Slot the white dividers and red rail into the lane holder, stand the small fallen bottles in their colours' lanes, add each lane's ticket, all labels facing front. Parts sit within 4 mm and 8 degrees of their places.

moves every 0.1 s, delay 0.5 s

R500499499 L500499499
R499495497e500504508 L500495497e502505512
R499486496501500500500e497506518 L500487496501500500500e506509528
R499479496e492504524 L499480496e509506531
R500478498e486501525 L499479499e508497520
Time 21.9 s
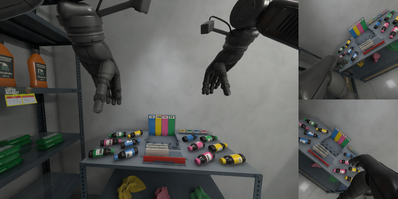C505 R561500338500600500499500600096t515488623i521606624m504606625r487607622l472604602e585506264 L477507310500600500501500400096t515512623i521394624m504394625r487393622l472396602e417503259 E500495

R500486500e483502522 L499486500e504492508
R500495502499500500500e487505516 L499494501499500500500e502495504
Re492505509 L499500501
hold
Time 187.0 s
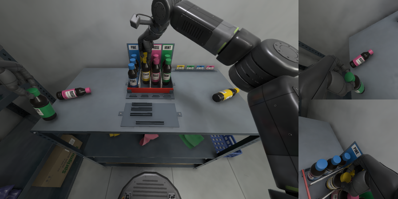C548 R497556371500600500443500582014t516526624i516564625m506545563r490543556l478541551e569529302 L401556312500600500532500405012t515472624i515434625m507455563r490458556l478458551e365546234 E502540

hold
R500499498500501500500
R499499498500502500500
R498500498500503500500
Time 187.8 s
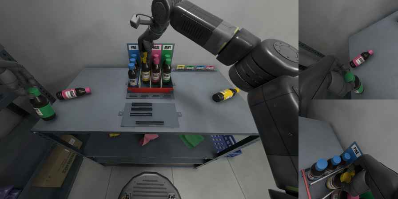C548 R497556370500600500444500583014t516526624i516564625m506545563r490543556l478541551e569529302 L401556312500600500532500405012t515472624i515434625m507455563r490457556l478458551e365546234 E502540

hold
hold
R501502499t501508498i501492498 L503489500
Rt500499500i500499500 L507479501
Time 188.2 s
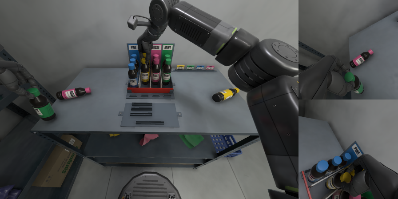C548 R496557370500600500446500584014t516526624i516564625m506545563r490543556l478541551e569530303 L401556312500600500532500405012t515471624i515434625m507455563r490457556l478458551e365546234 E502540

Ri500501500 L516469504501499499500
Rt500498500i500502500 L527466507501497498500
Rt500498500i500502500 L540471511501495497500
R502497499t500497500i500502500 L550479515501494496500
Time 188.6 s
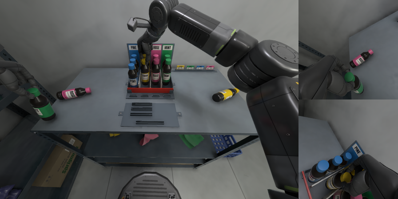C548 R496557370500600500447500585014t516526624i516564625m506545563r490543556l478541551e569530303 L401556312500600500532500405012t515471624i515434625m507455563r490457556l478458551e365545235 E502540

R502486499t500497500i500503500 L556489517502494495500e518466534
R505475498t500499500i500503500m500500502r500499501l500499501 L559493518503494495500e521466534
R521468494500501500500i500503500m500499506r500499502l501498503 L560496518503493495500e525466535
R542469490500502500500m500498507r500498506l500498505 L561497518503493494500
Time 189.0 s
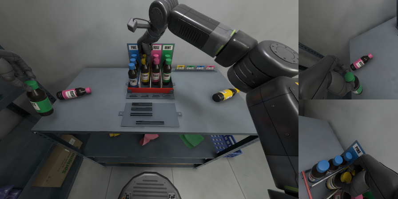C548 R496558370500600500447500585017t516524624i516567625m506545563r490543556l478541551e569530303 L408546314502600501534500406012t514471624i515434625m507455563r490457556l478458551e368536244 E502540

R563476488i499502500m500499508r500499504l500499503 L561497518503493494500
R573483487499502500500m500500506r500497504l500500502e554498485 L562496518503493495500
R575487486499502500500t499499500r500498504l501500502e555500480 L561496519503493495500
R576488485499503500500e553502477 L560497519503493495500
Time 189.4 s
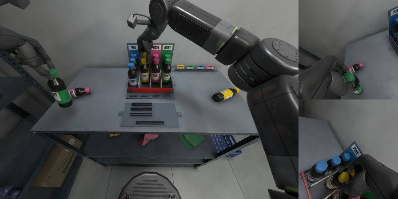C548 R497553370500600500447500585021t516522624i516570625m506545564r490543556l478541551e569527302 L428542321508600504541500409012t514471624i515434625m507455563r490457556l478458551e375523257 E502540

R574490485499503500500m500500501e549506476 L558497518503493495500
R576494485499503499500r500501501l500500502e546509475 L559497518504493495500
R574502486499502499500r500501501e544511472 L560497518504493495500
R574512486499502499500r500501501l500500502e542515471 L560498518504493495500
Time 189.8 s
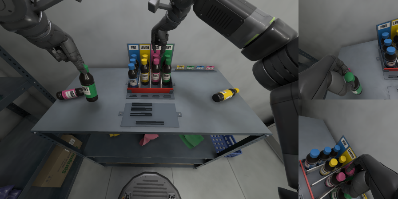C548 R519545366500600500449501586021t516522624i515572625m506543573r490540562l478539555e588525296 L451542328514599508549500413012t514471624i515434625m507455563r490457556l478458551e389513272 E502540

R572522487499503500500r500501501e542519467 L560497518504493495500
R570529487499503500500 L559497518504493495500
R567534487499503500500 L559497518504494495500e558495516
R564537487499502499500 L559497518504494495500e560497513
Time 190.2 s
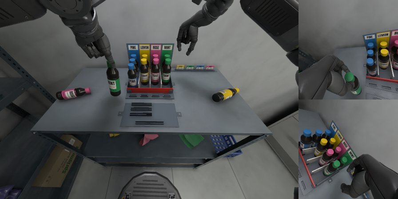C548 R546542361501600499452501588022t515521624i515572625m506543574r490539565l479539558e606528286 L473541336519597514557500418012t514471624i515434625m507455563r490457556l478458551e407506283 E502540

R563538487500503499500 L558497517505493495500e561499509
R562539487500503499500 L556498517505493495500e563503507
R563539488 L547498514504494496500e553506504
R561539488499502500500 L535497511503496497500e541510504
